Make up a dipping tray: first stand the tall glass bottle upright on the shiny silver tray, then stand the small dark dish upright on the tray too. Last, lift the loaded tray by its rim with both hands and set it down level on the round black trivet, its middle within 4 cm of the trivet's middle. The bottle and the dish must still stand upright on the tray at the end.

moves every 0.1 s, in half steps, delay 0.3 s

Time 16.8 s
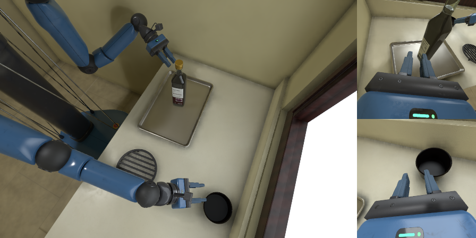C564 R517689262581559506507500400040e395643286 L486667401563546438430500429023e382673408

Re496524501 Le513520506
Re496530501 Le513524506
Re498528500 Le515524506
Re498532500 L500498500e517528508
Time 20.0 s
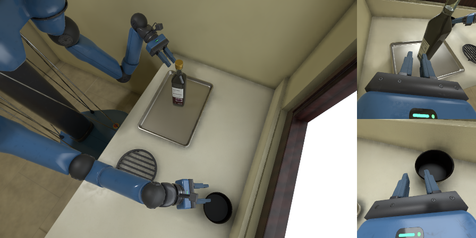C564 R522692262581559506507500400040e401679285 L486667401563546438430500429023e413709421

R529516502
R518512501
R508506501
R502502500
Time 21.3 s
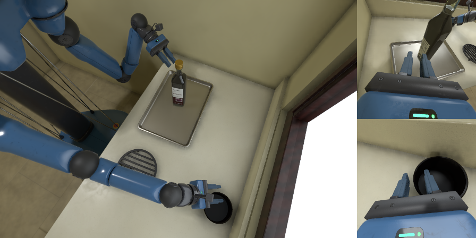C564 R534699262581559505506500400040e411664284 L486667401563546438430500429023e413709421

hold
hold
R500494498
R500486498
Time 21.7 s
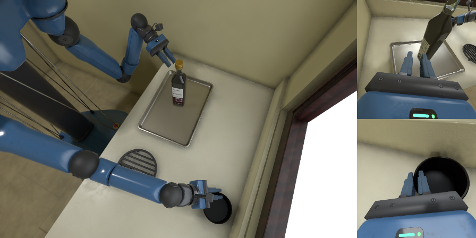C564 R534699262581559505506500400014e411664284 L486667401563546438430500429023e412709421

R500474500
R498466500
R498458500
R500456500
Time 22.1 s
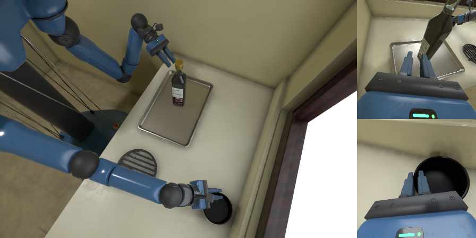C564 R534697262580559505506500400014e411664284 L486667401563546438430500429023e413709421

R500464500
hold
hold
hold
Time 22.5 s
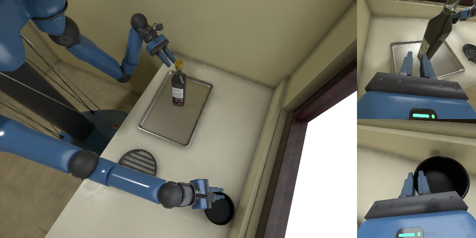C564 R534689262581559505506500400014e411663284 L486667401563546438430500429023e413709421

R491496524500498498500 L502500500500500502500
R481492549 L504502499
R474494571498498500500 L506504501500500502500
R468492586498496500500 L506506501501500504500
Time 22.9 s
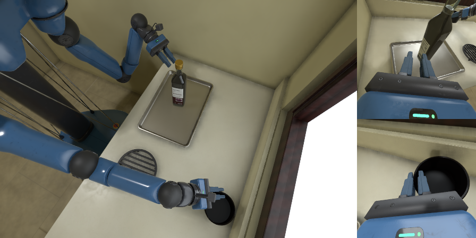C564 R534688262581559505506500400014e411663283 L486667401563546438430500429023e412709421

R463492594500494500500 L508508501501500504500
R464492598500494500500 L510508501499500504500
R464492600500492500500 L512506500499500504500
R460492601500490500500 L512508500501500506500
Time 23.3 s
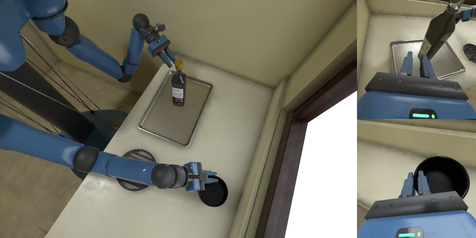C564 R528686279581559507509500400014e407674291 L487668401562548438430498429023e414709421

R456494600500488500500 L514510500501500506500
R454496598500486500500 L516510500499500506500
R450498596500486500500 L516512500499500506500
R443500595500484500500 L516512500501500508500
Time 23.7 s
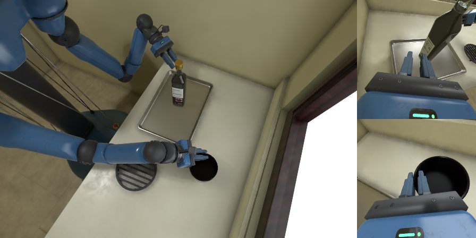C564 R519685301580559512515500401014e401684301 L490670401560551438430495429023e415708421

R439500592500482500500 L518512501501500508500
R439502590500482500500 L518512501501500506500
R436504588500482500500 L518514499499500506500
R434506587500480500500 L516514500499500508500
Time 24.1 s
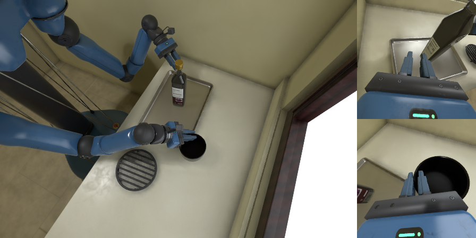C564 R507685321578559521526500403014e395692309 L494673401557554438430491429023e418707421

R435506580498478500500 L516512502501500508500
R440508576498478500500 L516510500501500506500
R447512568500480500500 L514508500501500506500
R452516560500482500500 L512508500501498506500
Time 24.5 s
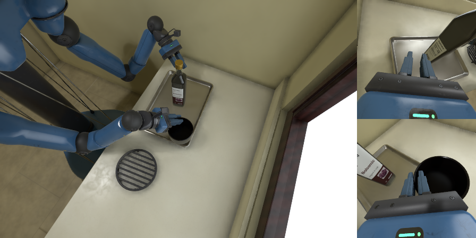C564 R495686338575559530537500407014e387698315 L498676401554556437431488429023e420706421

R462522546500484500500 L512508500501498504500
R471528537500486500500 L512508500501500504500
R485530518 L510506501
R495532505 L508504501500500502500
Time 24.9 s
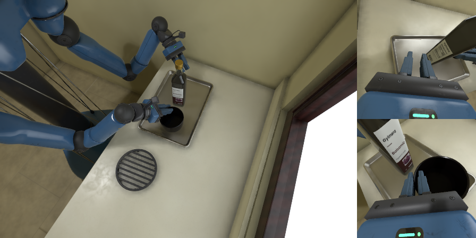C564 R482689355569559542552500414014e380703318 L502678401551560438432484429023e423704421

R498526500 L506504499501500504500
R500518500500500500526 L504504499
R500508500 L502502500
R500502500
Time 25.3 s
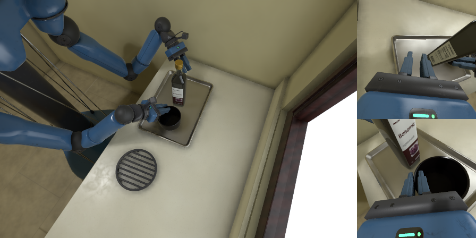C564 R479696358567559545555500417014e375705318 L504680401549561438432483429023e424704421

hold
hold
hold
hold
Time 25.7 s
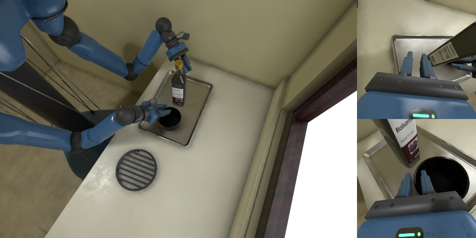C564 R479698358567559545556500417033e374706318 L504680401549562438432483429023e425703421

hold
R484486488
R468472478500498498483
R462468475493494495500
R466470475487490494500
R475478481482484490500
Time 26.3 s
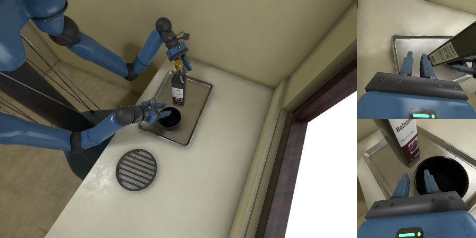C564 R479698358567559545556500417040e373706318 L504680401549562438432483429023e425703421

R484486488478478487500
R488490490476478485500
R490490487474478486500
R490492485474478488500
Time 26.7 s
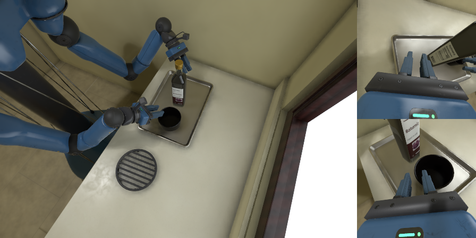C564 R471691352567559545562490422023e371707316 L504680401549562438432483429023e425703421

R492492485476478487500
R493492483476478487500
R493494483476478487500
R495494481476476487500
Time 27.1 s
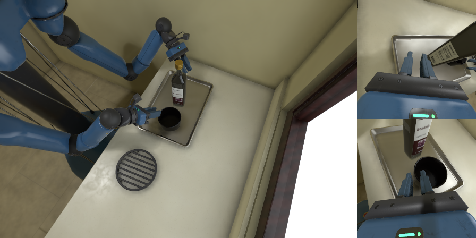C564 R468689349565561545572469438023e372707315 L504680401549562438432483429023e425703421

R495496481474476488500
R497498480474478488500
R499500478476478489500
R501498478476476489500
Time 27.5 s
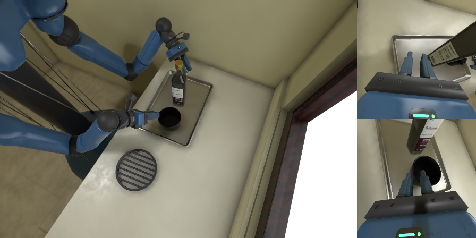C564 R467688346564563544576453456023e373707314 L504680401549562438432483429023e425703421

R501500478476474489500
R503502477476474489500
R505502477476476491500
R505502477476476491500
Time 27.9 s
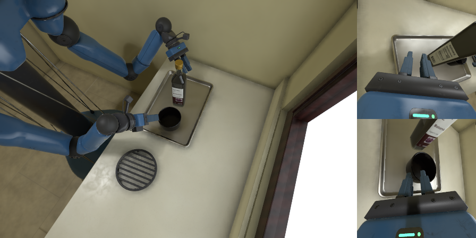C564 R467687341562566543577439484023e375706312 L504680401549562438432483429023e425703421

R505504477476474491500
R507506479476474491500
R507506477476474491500
R509508478477472493500
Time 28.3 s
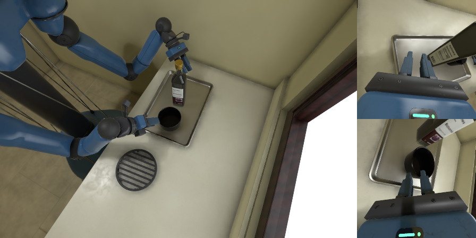C564 R467688336558569543573432510023e378704310 L504680401549562438432483429023e425703421

R511510480479472495500
R513510482479472495500
R516512484479472495500
R516512485479472495500
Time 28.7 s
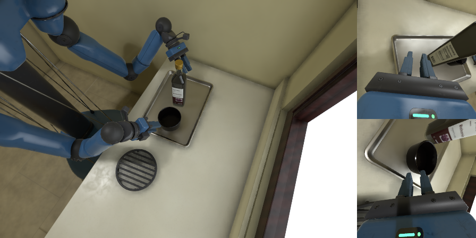C564 R469689331553573542564433537023e381702308 L504680401549562438432483429023e425703421

R516514485481470495500
R518514483481468497500
R518516483482470499500
R518514483484470500500
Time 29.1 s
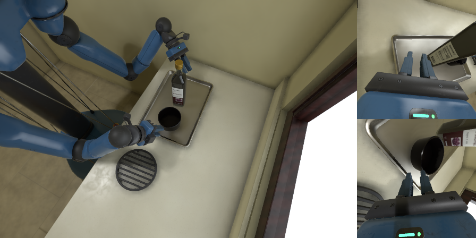C564 R473692327547578541550438560023e385699306 L504680401549562438432483429023e425703421

R516514485486470500500
R511508490492480499500
hold
hold
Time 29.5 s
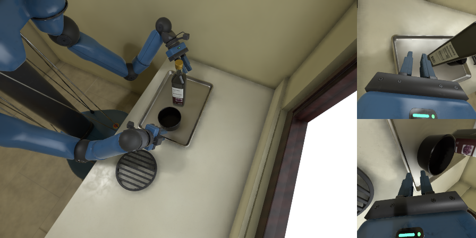C564 R477696323538583540533447578023e391695305 L504680401549562438432483429023e425703421

hold
hold
hold
L500500500
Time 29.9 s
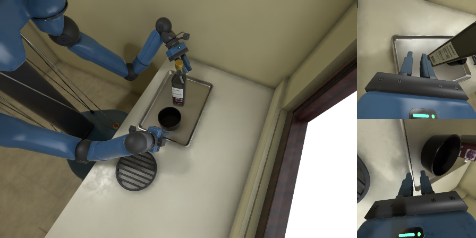C564 R478697322535584541525450583023e393693304 L504680401549562438432483429023e425703421

hold
R500502500e496496501 Le496496499
Re494492501 Le491492497
R498500500e492490501 Le487490496
Re490488501 Le485488496
Re490484501 Le483484494
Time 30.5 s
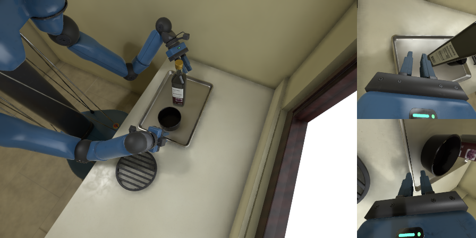C564 R478697322535584540526450583023e392693304 L505680401549562438432483429023e424703421

Re488482502 L500502500e481482495
Re488480502 Le481480495
Re486478502 Le481478493
Re486476502 Le479476493
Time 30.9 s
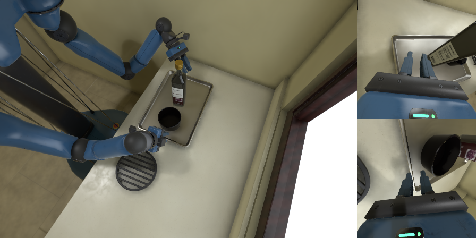C564 R478697322535584540525450583023e390690304 L505680401549562438432483429023e421700420

R500502500e486474502 Le479474493
Re486472502 Le479472493
Re486470502 Le479470493
Re486470502 Le479470493
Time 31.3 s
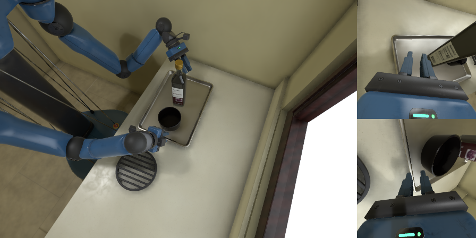C564 R478697322535584541525450583023e387685305 L505681401549562438432483429023e417695418

Re486470502 Le479470493
Re488468502 Le481468495
Re488468502 Le481466495
Re488468502 Le481466495
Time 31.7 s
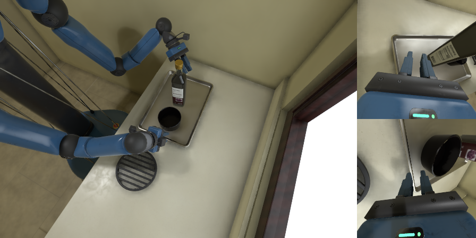C564 R478697322535584541526450583023e384679305 L505681401549562438432483429023e412688417

Re490466501 Le483466494
Re490466501 Le483466494
Re490466501 Le485466494
Re492466501 Le485466496
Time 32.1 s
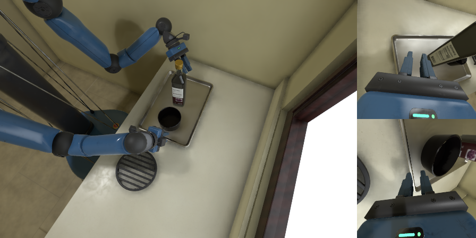C564 R478697322535584541526450583023e382672305 L505681401549562438432482429023e408681416

R500498500e492464501 Le487464496
Re492464501 Le487462496
Re494462501 Le487462496
Re494462501 Le490462498
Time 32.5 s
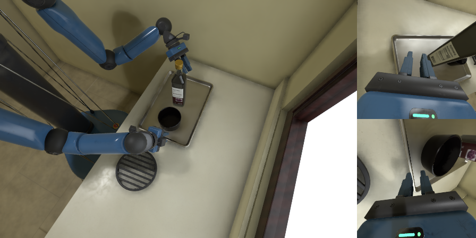C564 R478697322535584541525450583023e380664305 L505681401549562438432483429023e405673414

R500498500e496468501 L500498500e491468497
Re498474500 Le494474499
Re498480500 Le496480499
Re498482500 Le496482499
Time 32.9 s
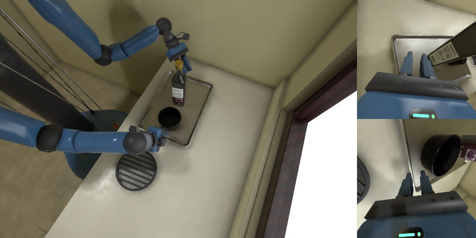C564 R478697322535584541526450583023e378655305 L505681401549562438432482429023e402665414

hold
Re500490500 Le498490500
R500496500
R500496500
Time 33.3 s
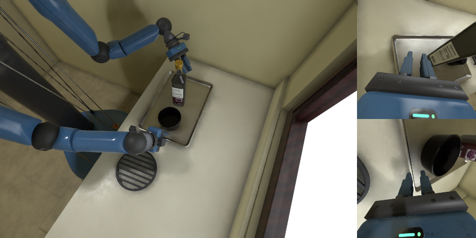C564 R478697322535584541526450583023e378650305 L505681401549562438432483429023e401660413

hold
hold
R496498499499500504500 L503506508504498514500
R492498499499500506500 L506516513508498527500
R492498499499500508500 L508520515511498531500
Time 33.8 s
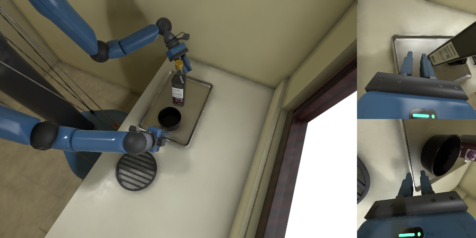C564 R478697322535584541526450583023e378649305 L505681401549562438432483429023e401659413

R492500499499500508500 L508522515513498530500
R492500499499500508500 L506522515513498530500
R490500499499500508500 L506520515513496530500
R492498499499500508500 L506520515515496530500
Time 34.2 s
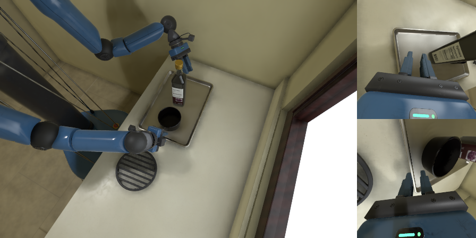C564 R477697322532586540528451583023e379649305 L506684403539572442436476427023e408657415

R492498499499500508500 L506520515515496530500
R492500499499500508500 L506518515514496528500
R492500499499500508500 L507518517516496528500
R492498499499500508500 L507518517516496528500
